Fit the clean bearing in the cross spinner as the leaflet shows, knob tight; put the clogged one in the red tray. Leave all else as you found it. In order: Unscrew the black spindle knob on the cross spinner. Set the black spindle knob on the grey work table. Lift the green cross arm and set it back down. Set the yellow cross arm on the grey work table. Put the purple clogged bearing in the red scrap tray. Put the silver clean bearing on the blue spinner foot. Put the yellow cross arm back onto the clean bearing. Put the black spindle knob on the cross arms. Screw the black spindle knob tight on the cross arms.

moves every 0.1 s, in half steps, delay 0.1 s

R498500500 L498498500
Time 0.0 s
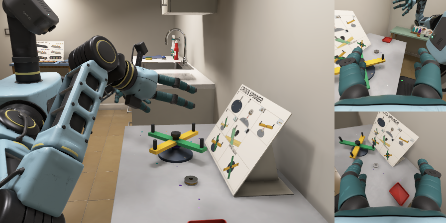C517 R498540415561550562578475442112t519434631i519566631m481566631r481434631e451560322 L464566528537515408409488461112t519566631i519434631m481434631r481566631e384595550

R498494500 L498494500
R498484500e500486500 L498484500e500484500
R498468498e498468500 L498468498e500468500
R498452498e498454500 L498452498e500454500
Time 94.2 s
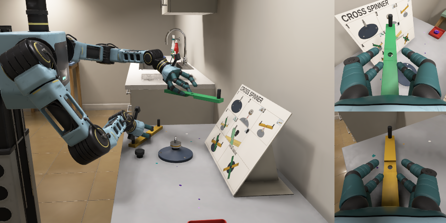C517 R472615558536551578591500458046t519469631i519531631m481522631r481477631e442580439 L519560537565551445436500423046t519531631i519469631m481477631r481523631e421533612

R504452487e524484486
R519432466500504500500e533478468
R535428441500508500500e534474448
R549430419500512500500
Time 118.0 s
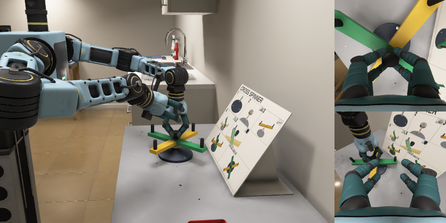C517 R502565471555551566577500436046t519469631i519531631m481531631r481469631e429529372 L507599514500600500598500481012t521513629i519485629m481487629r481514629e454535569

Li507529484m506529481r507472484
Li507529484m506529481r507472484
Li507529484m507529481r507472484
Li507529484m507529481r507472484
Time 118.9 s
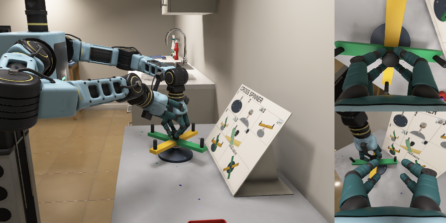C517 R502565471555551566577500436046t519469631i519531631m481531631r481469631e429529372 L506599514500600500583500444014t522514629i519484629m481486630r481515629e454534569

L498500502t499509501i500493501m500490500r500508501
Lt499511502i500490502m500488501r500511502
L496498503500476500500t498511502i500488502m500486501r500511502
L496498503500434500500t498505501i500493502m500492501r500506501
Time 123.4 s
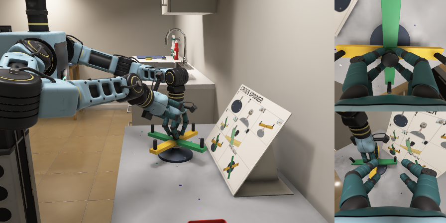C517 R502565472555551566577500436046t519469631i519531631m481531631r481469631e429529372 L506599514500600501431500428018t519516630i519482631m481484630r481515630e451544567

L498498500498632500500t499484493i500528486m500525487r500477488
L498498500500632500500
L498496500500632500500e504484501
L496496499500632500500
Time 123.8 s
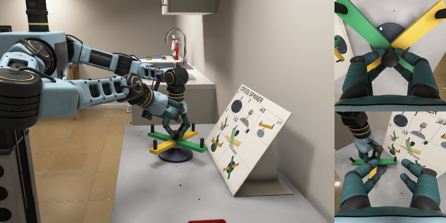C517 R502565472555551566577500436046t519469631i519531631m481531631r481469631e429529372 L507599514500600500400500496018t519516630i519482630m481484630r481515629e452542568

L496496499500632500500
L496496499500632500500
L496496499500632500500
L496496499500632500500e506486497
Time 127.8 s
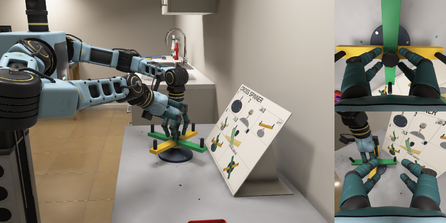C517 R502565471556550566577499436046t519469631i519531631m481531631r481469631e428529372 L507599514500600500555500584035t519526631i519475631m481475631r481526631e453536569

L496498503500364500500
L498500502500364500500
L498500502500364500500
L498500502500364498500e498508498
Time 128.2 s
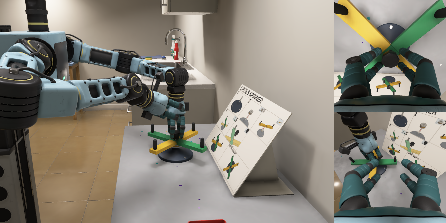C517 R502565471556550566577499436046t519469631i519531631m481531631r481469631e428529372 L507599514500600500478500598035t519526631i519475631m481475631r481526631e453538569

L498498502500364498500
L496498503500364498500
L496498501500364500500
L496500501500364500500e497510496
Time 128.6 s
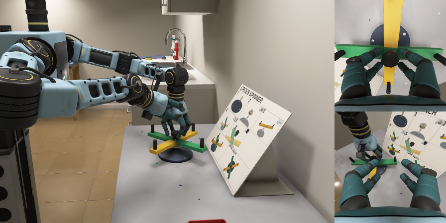C517 R502565471556550566577499436046t519469631i519531631m481531631r481469631e428529372 L507599514500600500420500560035t519526631i519475631m481475631r481526631e453540568

L498498500500364500500
L498500502500364498500
L498500502500366498500
L496500503500366498500e498512498
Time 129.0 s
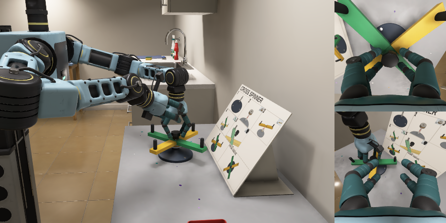C517 R502565471556550566577499436046t519469631i519531631m481531631r481469631e428529372 L507599514500600500403500475035t519526631i519475631m481475631r481526631e452542568

L496498503500364498500
L496498501500364500500
L498498500500364500500
L498498500500364500500
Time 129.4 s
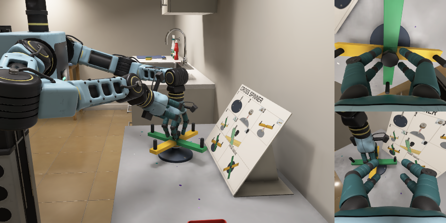C517 R502565471556550566577499436046t519469631i519531631m481531631r481469631e428529372 L506599514500600500450500413035t519526631i519475631m481475631r481526631e452544568

L498500500500364498500e497510494
L496500503500388498500
L496500503500430500500
L496498503500470500500
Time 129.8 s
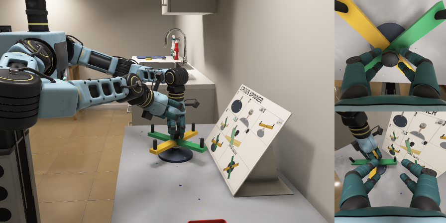C517 R502565471556550566577499436046t519469631i519531631m481531631r481469631e428529372 L507599514500600500521500402035t519526631i519475631m481475631r481526631e451546567

hold
L498498500
hold
Lt500494500i500504501m500506500r500494500
hold
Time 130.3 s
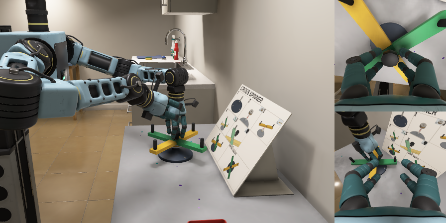C517 R502565471556550566577499436046t519469631i519531631m481531631r481469631e428529372 L507599514500600500528500404035t519526631i519475631m481475631r481526631e451546567

Lt500494500i500505500m500506500
Lt500494500i500506500m500506500r500494500
Lt500499499i500502499m500502499r500498499
Lt500492497i500512496m500512496r500488496
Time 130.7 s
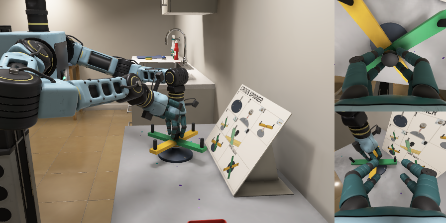C517 R502565471556550566577499436046t519469631i519531631m481531631r481469631e428529372 L507599514500600500528500404024t519519632i519479632m481481632r481519631e451546567

L498500502500508500500t500487494i500521491m500520491r500481491
L498500502500546500500t500485494i500522490m500522490r500479491
L498498502500588500500i500521491m500520491r500481492
L498498502500618500500i500521491m500520491r500481492
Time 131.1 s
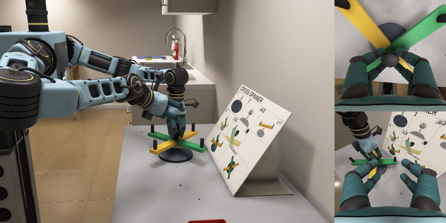C517 R502565471556550566577499436046t519469631i519531631m481531631r481469631e428529372 L507599514500600500514500401019t519517630i519482630m481484630r481516630e451546567

L498498502500632500500t500484494i500525489m500524489r500477489
L498498500500634500500t500482493i500527487m500527486r500474487e505480505
L498498500498636500500t499481491i500530484m500529484r500472485
L498498500498636500500t499482492i500530485
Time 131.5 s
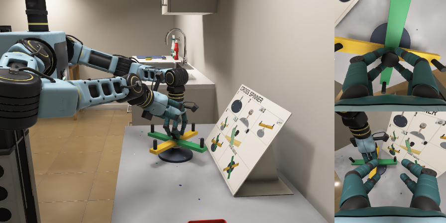C517 R502565471556550566577499436046t519469631i519531631m481531631r481469631e428529372 L506599514500600501442500418017t520516630i519482630m481485630r481515630e451544567

L498498500498636500500i500529485m500527485r500474486
L498496500500636500500t499483493i500528486m500526486r500475487
L498496500500636500500t499484493
L498498498500636500500i500527487m500526487r500476488e504484499
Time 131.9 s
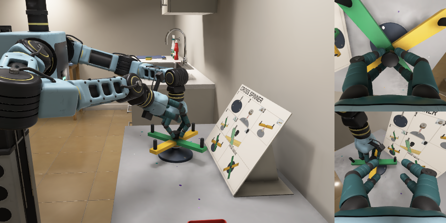C517 R502565472556550566577499436046t519469631i519531631m481531631r481469631e428529372 L507599514500600500401500484017t519516630i519482630m481485630r481515630e452542568

L498498498500636500500m500525487
L496498499500636500500
L496498499500636502500
L496498499500636502500
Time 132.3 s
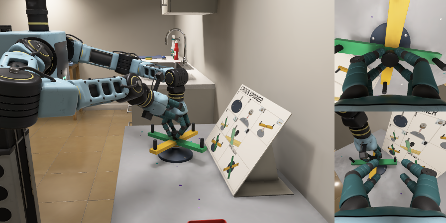C517 R502565472556550566577499436046t519469631i519531631m481531631r481469631e428529372 L507599514500600500414500551017t519516630i519482630m481485630r481515630e452540569

L496496499500636500500e504488499
L496496499500636500500
L494498499500636500500
L494498499500636502500
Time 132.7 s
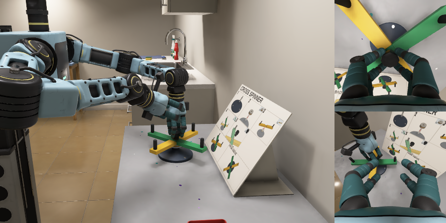C517 R502565471556550566577499436046t519469631i519531631m481531631r481469631e428529372 L507599514500600500487500599017t519516630i519482630m481485630r481515630e453538569

L494498501500636502500e504488497
L494498501500636500500
L494498501500636500500
L494496501500636500500
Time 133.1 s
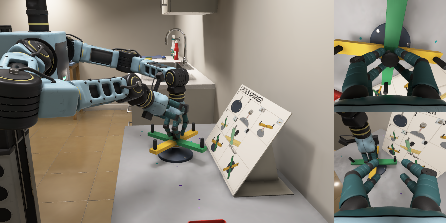C517 R502565471556550566577499436046t519469631i519531631m481531631r481469631e428529372 L507599514500600500562500579017t519516630i519483630m481485630r481515630e453537569

L494498501500636500500
L494498503500636500500e504488497
L494496503500636500500
L496496503502636500500
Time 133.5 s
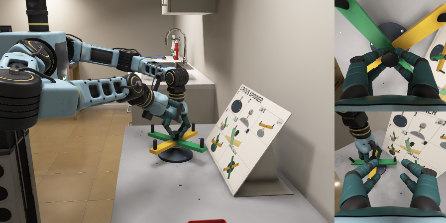C517 R502565471556550566577499436046t519469631i519531631m481531631r481469631e428529372 L507599514500600500598500520017t519516630i519483630m481485630r481515630e454536569

L496498503500630500500
L496496503500592500500
hold
hold
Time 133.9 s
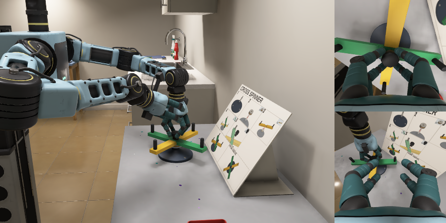C517 R502565471556550566577499436046t519469631i519531631m481531631r481469631e428529372 L507599514499600500584500446017t519516630i519482630m481485630r481515630e454535569

L496496503500504498500
Lt499490496i501519492m501517492r501483492
Lt499488496i501521491m501520491r501481492
Lt499486495i501524489m501522489r501478490
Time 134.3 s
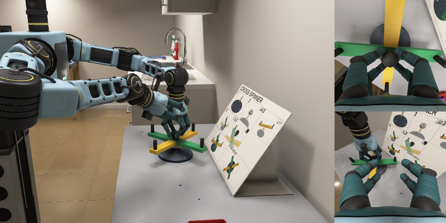C517 R502565471556550566577499436046t519469631i519531631m481531631r481469631e428529372 L507599514500600500582500443018t519516630i519482630m481485630r481515630e454535569

Lt499492497i501513495m501512495r501488495
Lt500499500i500499500m500499500r500499500
Lt500502500i500498500m500498500r500502500
L498498502t500504500i500496500m500496500r500504500
Lt500506500i500494500m500493500r500507500
Lt499507500i500493500m500491500r500508500
L498498502500474500500i500496501
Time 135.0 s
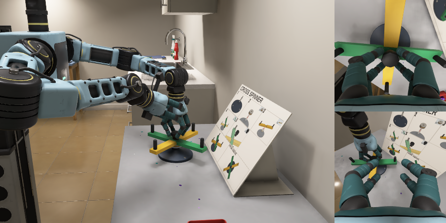C517 R502565471556550566577499436046t519469631i519531631m481531631r481469631e428529372 L507599514500600500582500443026t519521630i519478630m481481630r481520630e454534569

L498498502500432500500t499502501m500496501r500503501
L496500501500396500500m500499501e501500496
L496500501500376500500
L496498501500368500500
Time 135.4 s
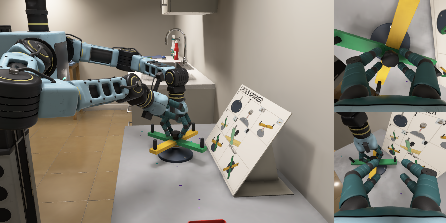C517 R502565471556550566577499436046t519469631i519531631m481531631r481469631e428529372 L507599514500600500593500463035t518526631i519474631m481474631r481525631e454535569

L498498502500366500500
L498498502500366500500
L498500502500366500500e499506496
L496500503500366500500
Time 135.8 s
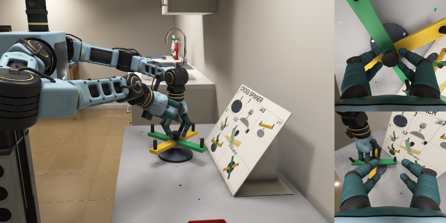C517 R502565471556550566577499436046t519469631i519531631m481531631r481469631e428529372 L507599514500600500588500547035t518525631i519474631m481474631r481525631e453536569

L496500503500366500500
L496498501500366500500
L498498500500364500500e499506496
L498500500500364498500
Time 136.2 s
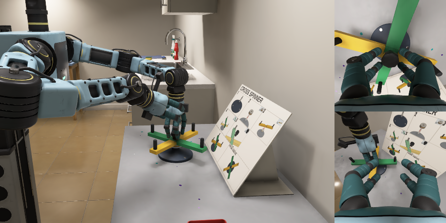C517 R502565471556550566577499436046t519469631i519531631m481531631r481469631e428529372 L506599514500600500529500596035t518525631i519474631m481474631r481525631e453537569

L498500502500366498500
L498498502500366500500
L498498502498366500500e499508496
L498498502500366500500
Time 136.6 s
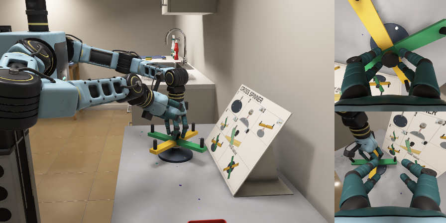C517 R502565471556550566577499436046t519469631i519531631m481531631r481469631e428529372 L507599514500600500452500588035t518525631i519474631m481474631r481525631e453539568

L496500503500366498500
L496500501500366498500
L496500503500366498500
L498498502500366500500e497508496
